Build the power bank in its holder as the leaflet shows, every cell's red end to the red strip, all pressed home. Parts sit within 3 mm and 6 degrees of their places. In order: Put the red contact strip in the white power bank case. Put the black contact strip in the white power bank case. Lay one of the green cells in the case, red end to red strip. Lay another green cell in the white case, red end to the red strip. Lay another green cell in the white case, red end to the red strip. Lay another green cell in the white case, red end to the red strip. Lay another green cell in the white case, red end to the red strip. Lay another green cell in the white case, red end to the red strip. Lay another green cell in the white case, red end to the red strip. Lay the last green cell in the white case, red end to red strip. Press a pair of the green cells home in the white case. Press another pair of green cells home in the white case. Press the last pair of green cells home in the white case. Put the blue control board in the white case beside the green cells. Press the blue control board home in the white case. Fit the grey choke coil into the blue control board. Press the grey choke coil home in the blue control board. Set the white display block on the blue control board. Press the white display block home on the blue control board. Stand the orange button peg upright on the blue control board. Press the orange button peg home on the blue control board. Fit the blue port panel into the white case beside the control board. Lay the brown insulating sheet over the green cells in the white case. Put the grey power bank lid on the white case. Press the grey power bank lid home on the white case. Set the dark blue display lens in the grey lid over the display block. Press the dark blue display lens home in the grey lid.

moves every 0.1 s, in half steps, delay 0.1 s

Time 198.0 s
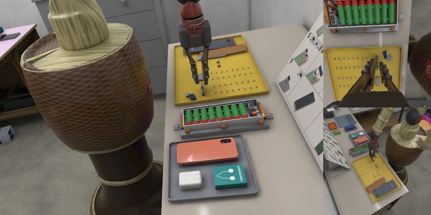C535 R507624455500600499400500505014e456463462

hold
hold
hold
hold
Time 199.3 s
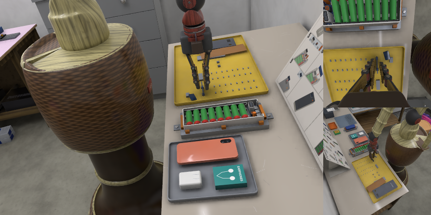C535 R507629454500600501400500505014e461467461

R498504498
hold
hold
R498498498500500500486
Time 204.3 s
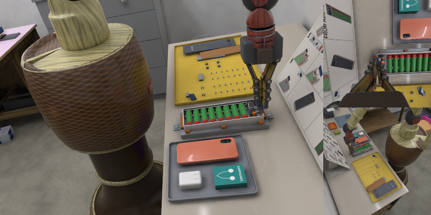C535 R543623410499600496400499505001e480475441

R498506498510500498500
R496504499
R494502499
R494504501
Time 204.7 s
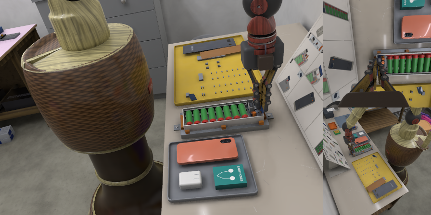C535 R542624410500600500400500505001e480476439

R496508501
R496510501
R498508500
R498506500
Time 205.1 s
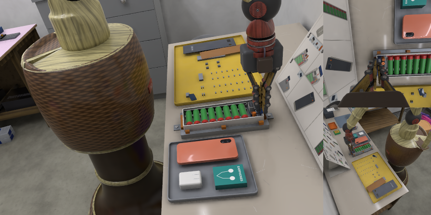C535 R542627410500600500400500505001e481477439

R498502502
R498502502
hold
hold
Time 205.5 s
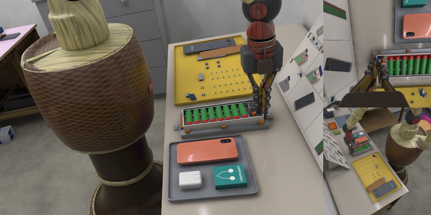C535 R542627410500600500400500505001e481477439

R498516500
R496528501
R495530503
R495532503
R497518503
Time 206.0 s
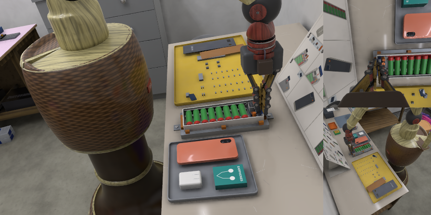C535 R542627410500600500400500505001e482478438

R496502501e497508503
R496500501
R496500501500500500500
hold
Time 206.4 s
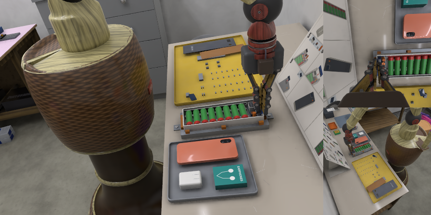C535 R542627410499600500400499505001e481478439

hold
R498500500500500500510
R498500500500500500503
R498498500
R498486500
R497472505500498500540
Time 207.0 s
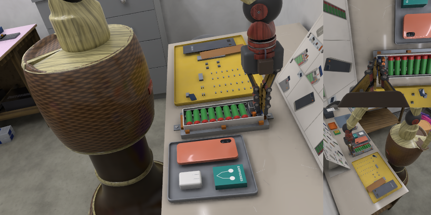C535 R542627410499600500400499505006e481478439

R500452518500494500540
R501444539500484500540
R505454567500456500540
R508476588500426502540
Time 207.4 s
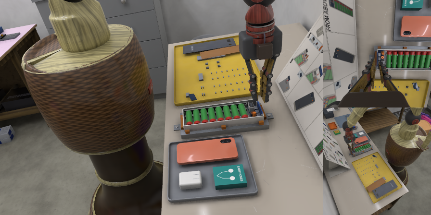C535 R543617418500600500401500489019e477471445

R508492588500408502540
R507498576500402500540
R505498569500400500538
R503498567500398502500
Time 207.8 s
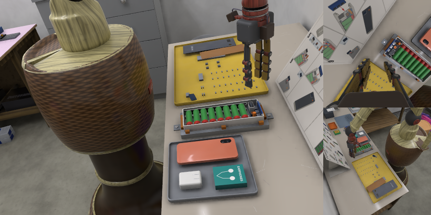C535 R545617435499600499432498427054e477469453

R505498567500400502500
R505498567500400500500
R505498565500400500500
R503498565502400500500
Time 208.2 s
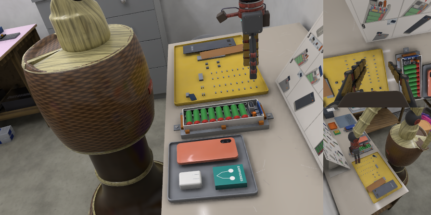C535 R546617450500600497500497400074e478468460

R505498567502400500500
R505498565500400500500
R505498565500400500500
R505498565500400500500
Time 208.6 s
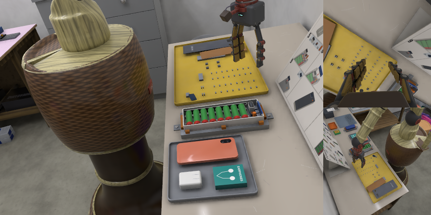C535 R548617464501600498568497427074e479467466

R505498565500400500500
R505498565502400500500
R505496565502400502500
R505496567502400500500
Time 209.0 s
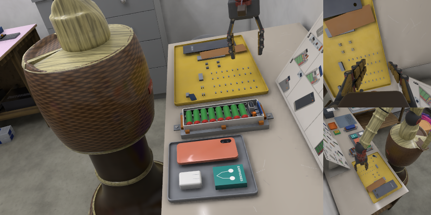C535 R549617478502600499600498493074e480468473

R505498567502400500500
R503498565500400500500
R505496565500400500500
R505498567502400500500
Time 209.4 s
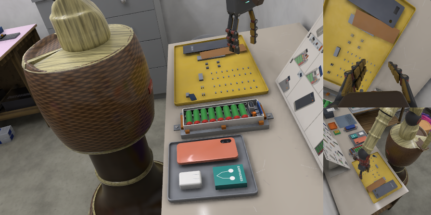C535 R551617493502600500577499563074e482468479

R506498570502400502500
R505500575502404502500
R505508583502420500500
R503518584502440500500
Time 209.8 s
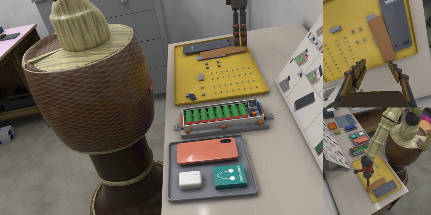C535 R553618509500600501520499598074e485471487

R503528559502466500500
R502534526502488500500
R499522504502498500500
R498504498
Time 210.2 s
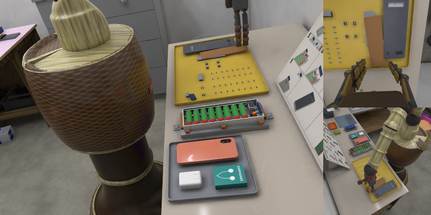C535 R553625518499600502504499600074e488477492

hold
hold
hold
hold
